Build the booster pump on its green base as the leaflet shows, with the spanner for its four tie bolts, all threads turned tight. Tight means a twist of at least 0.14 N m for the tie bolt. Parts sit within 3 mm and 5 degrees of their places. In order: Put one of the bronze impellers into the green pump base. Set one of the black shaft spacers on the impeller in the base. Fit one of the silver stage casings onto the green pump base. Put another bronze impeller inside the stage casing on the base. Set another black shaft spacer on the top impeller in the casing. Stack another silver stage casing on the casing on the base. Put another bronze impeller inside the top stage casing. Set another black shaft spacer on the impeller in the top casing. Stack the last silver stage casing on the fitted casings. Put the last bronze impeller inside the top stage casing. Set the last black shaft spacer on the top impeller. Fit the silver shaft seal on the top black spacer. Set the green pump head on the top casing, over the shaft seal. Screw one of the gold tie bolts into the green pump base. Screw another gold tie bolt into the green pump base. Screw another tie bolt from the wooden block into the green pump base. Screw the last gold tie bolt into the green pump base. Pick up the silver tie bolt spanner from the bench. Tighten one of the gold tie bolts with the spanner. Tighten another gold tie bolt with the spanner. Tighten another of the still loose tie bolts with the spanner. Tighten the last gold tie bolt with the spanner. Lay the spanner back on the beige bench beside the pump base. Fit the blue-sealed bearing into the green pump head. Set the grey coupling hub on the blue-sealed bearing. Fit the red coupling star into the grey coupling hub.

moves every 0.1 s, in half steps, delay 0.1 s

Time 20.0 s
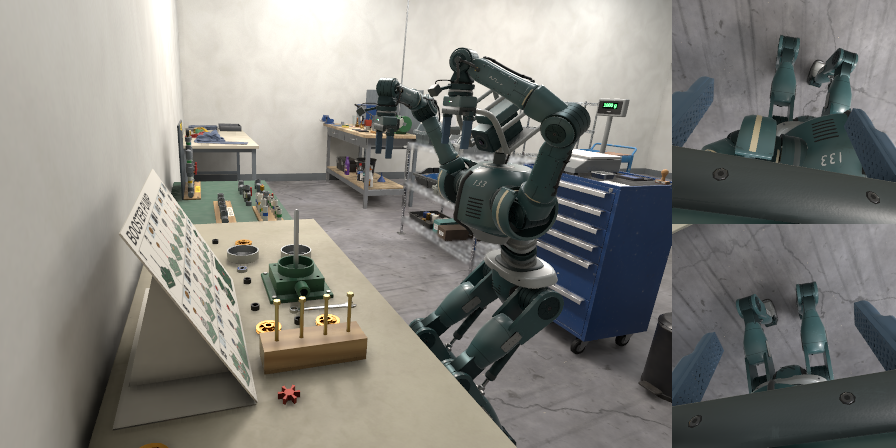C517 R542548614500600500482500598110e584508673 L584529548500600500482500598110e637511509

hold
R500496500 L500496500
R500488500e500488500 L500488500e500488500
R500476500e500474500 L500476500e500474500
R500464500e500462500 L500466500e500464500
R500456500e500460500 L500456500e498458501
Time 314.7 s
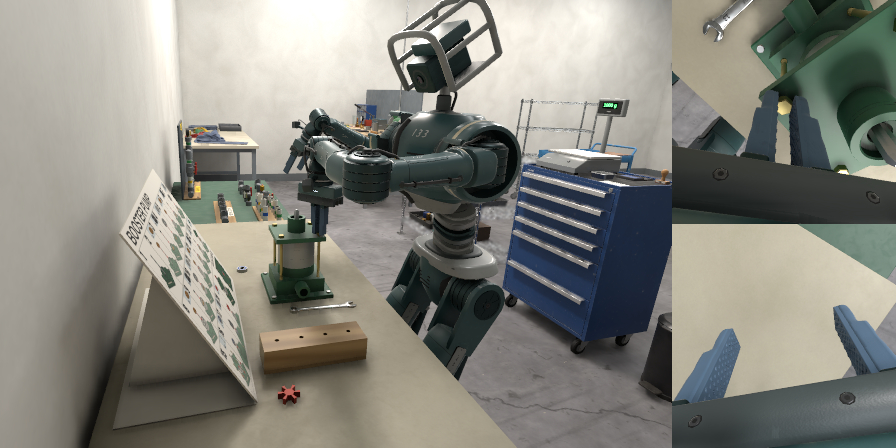C517 R463569641455587522546500589079e543552668 L494586514500600499415500553012e518534444

L500500500500560500500
L500500500500584500500
L500500500500596500500
L500500500500602500500
L500500500500606500500
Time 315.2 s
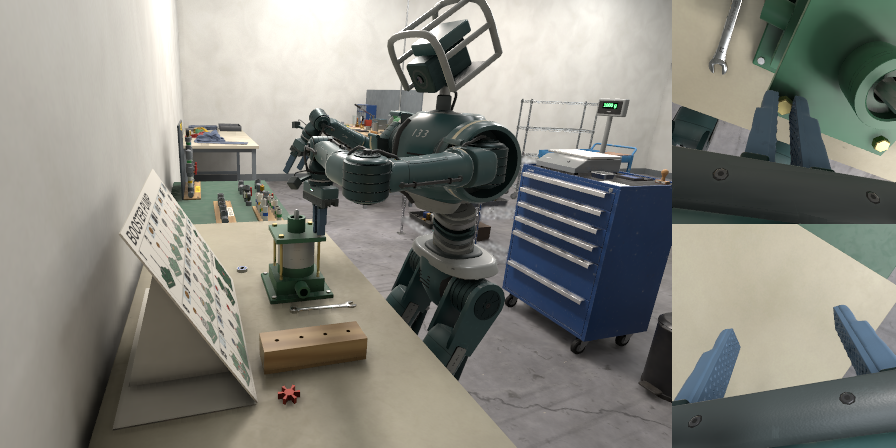C517 R463569641455587522545500589079e543552668 L494586514499600499458501591012e518535444

L502500499500606500500e501494497
L502500499500606500500
L502500499499604498500
L502500499499604498500
L502500499500606500500
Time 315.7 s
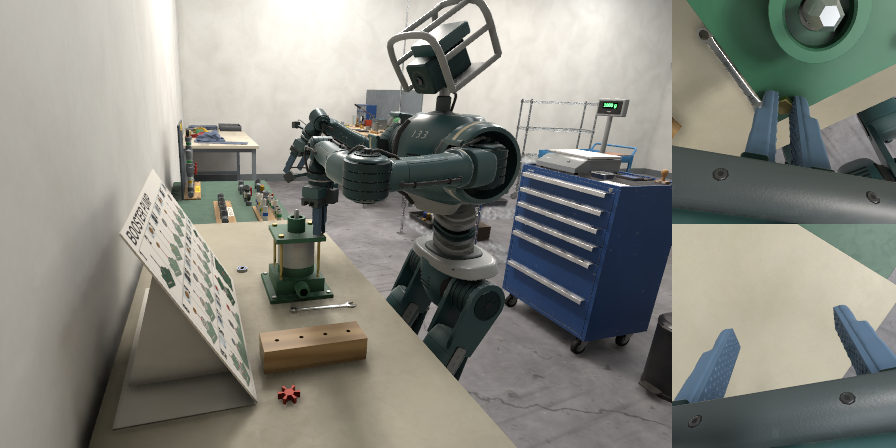C517 R463569641455587522545500589079e543552668 L494586514499600499552501585012e518534444

L502500499500604500500e500494500
L501500497500606500500
L501500497500606500500
L499500498500604500500
L499500498500604500500
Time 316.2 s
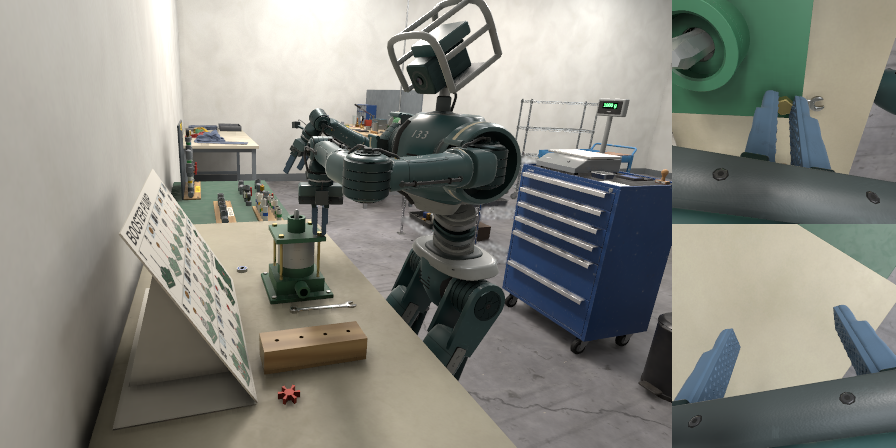C517 R463569641455587522546500589079e543552668 L494586514500600499600500504012e518534444

L499500498500604500500
L499500498500606500500e500492500
L499500498500606500500
L499500498500606500500
L499500498500604500500
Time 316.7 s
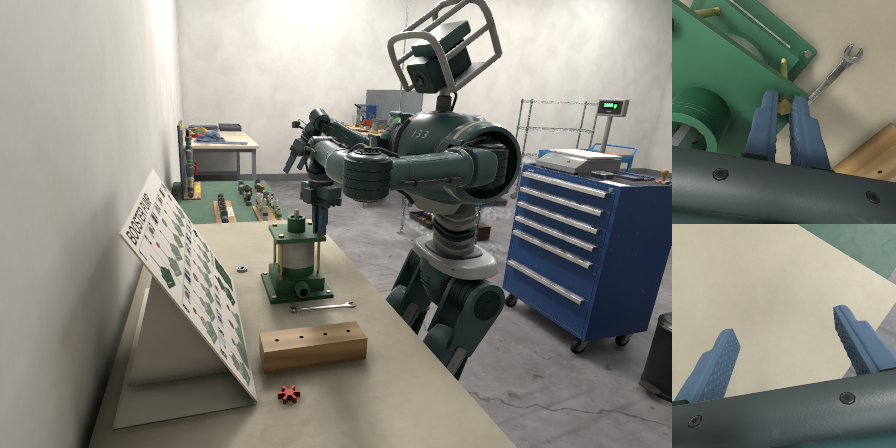C517 R463569641455587522545500589079e543552668 L494586514500600499560499420012e518534444

L499500498500604500500
L499500498500606500500
L499500498500606500500e500496500
L498500501500604500500
L498500501500602500500
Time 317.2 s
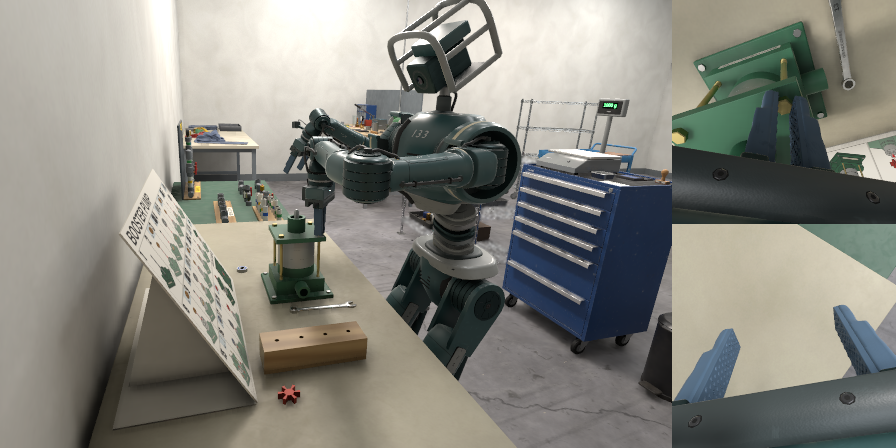C517 R463569641455587522545500589079e543552668 L494586514500600499466499406012e518534444

L498500501500592500500
L498500501500576500500
L500500500500544500500
L500500500500516500500
hold
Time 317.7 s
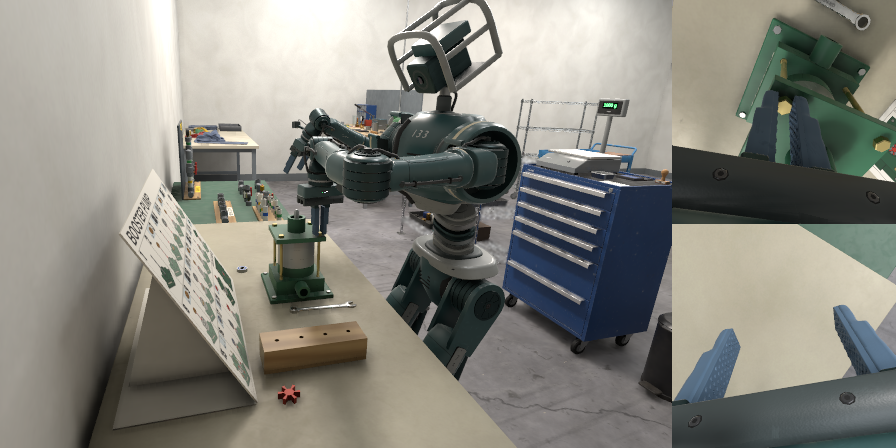C517 R463569641455587522545500589079e543552668 L494586514500600499412499452012e518534444

hold
L498500501500500500510
hold
hold
hold
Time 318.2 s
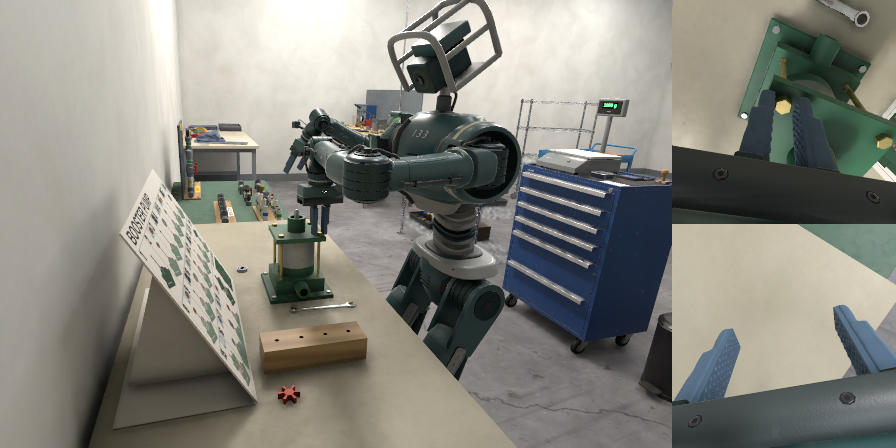C517 R463569641455587522546500589079e543552668 L494586514500600499412499453022e518534444

L502500499500494500500
L502500499500470500500e501492497
L500500500500440500500
L500500500500416500500
L500500500500402500500
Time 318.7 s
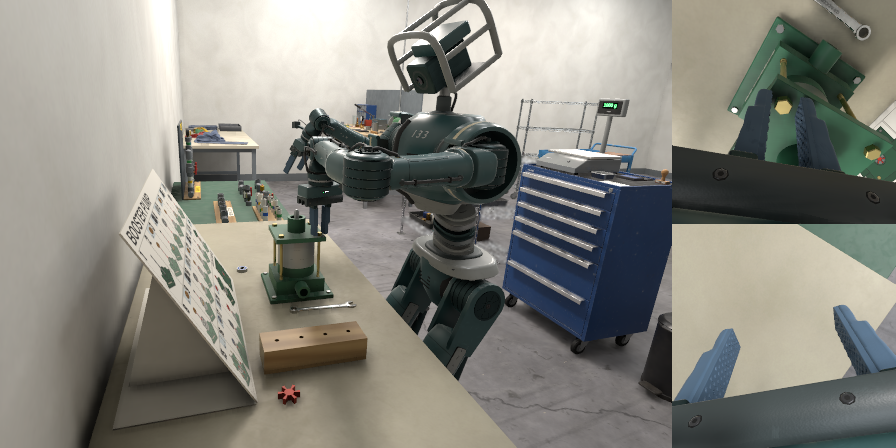C517 R463569641455587522545500589079e543552668 L494586514500600499424499435022e518533444

L500500500500396500500
L500500500500396500500
L500500500500394500500e500496500
L500500500498394501500
L500500500498396501500
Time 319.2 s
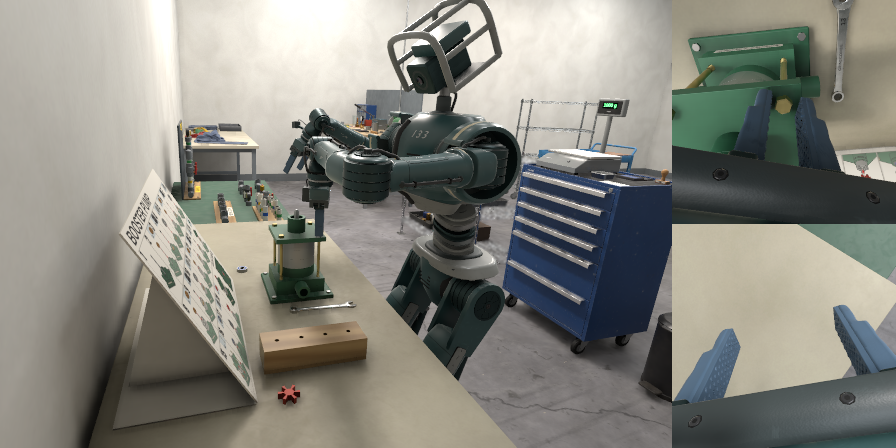C517 R463569641455587522545500589079e543552668 L494586514500600499509499400022e518534444

L500500500500396500500
L500500500500396500500
L500500500500396500500e501496497
L500500500500394500500
L500500500500396500500
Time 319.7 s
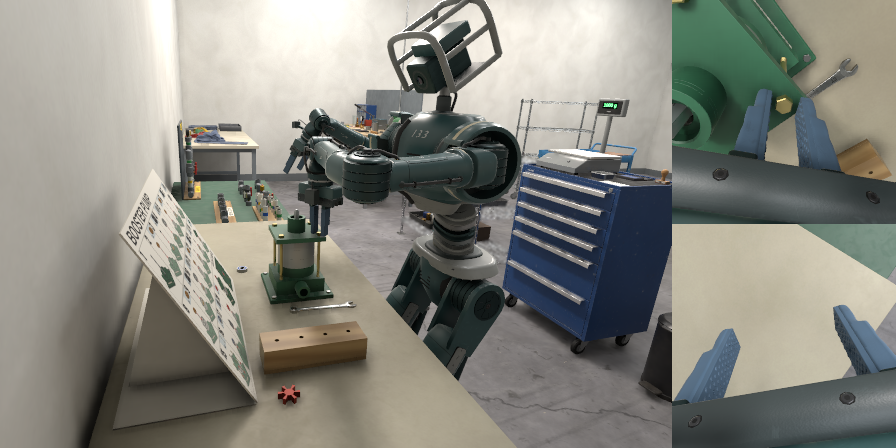C517 R463569641455587522545500589079e543552668 L494586514500600499587499451022e518534444

L500500500500396500500
L500500500500396500500
L500500500500394500500e501496497
L500500500500396500500
L500500500500394500500
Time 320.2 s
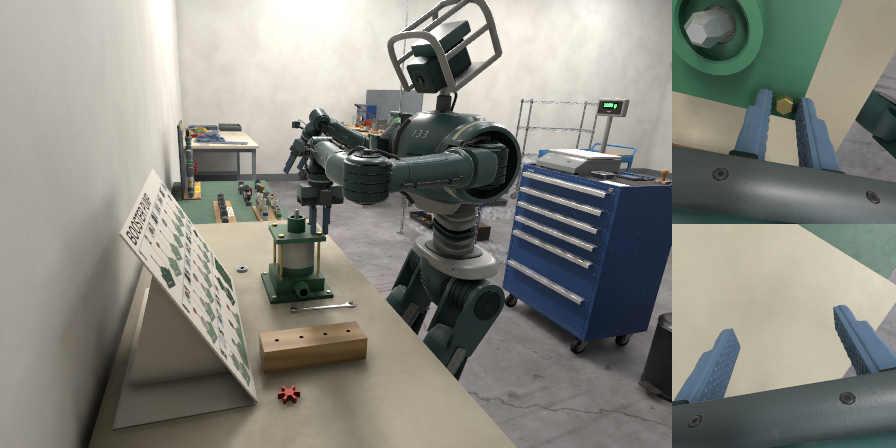C517 R463569641455587522546500589079e543552668 L494586514500600499589501545022e518534444

L500500500500394500500
L500500500500394500500
L500500500500396500500e501496497
L500500500500396500500
L500500500500394500500
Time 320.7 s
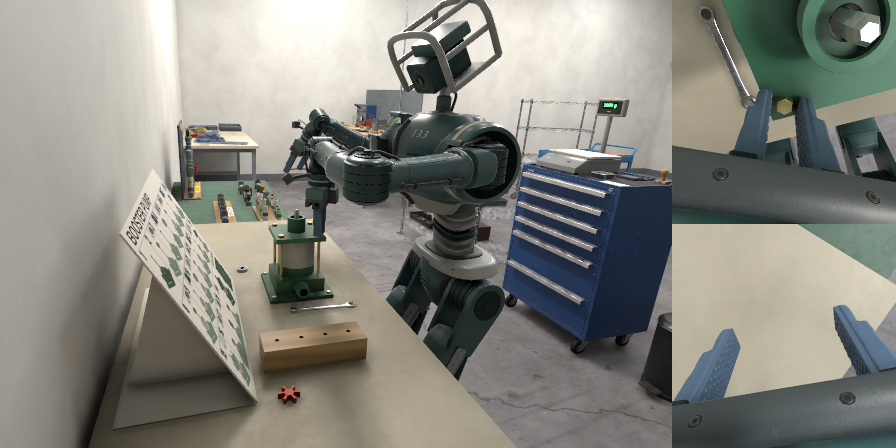C517 R463569641455587522545500589079e543552668 L494586514500600499513501599022e518535444

L500500500500394500500
L500500500500396500500
L500500500500408500500
L500500500500424500500e500498500
L500500500500456500500
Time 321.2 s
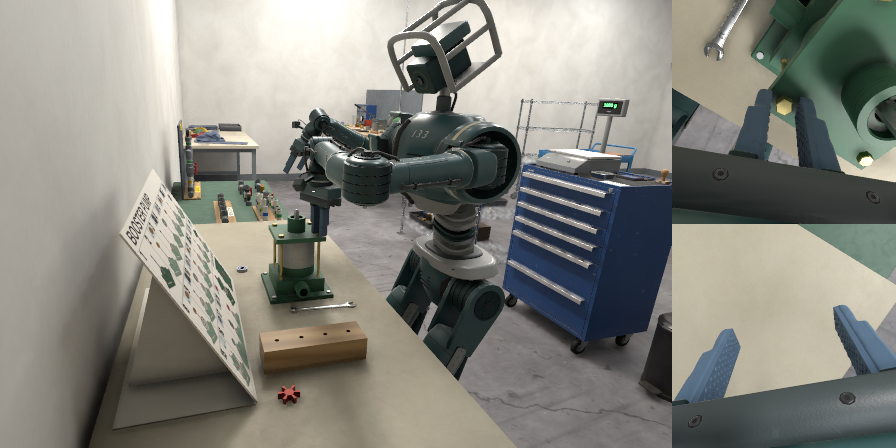C517 R463569641455587522545500589079e543552668 L494586514500600499427501569022e518536444

hold
hold
hold
L500500500500500500478
hold
